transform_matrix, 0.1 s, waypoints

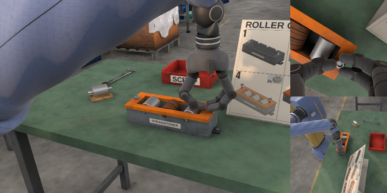R 679 -316 921, 0 0 -100, 68 -73 0, 3, tips 0 -15 158, 15 10 160, -15 11 160. Base. Camera 63 -713 1306, 63 65 -42, 69 -72 -8
matrix: 0.734 0.679 -0.004 0.679 0.679 -0.734 0.000 -0.316 -0.003 -0.002 -1.000 0.921; gripper: 0.003; thumb: 0.000 -0.015 0.158; index: 0.015 0.010 0.160; middle: -0.015 0.011 0.160
base: 0.000 0.000 0.000

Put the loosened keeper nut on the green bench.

matrix: 0.736 0.677 -0.004 0.679 0.677 -0.736 0.000 -0.315 -0.003 -0.003 -1.000 0.928; gripper: 0.000; thumb: 0.000 -0.011 0.156; index: 0.015 0.007 0.159; middle: -0.015 0.008 0.159
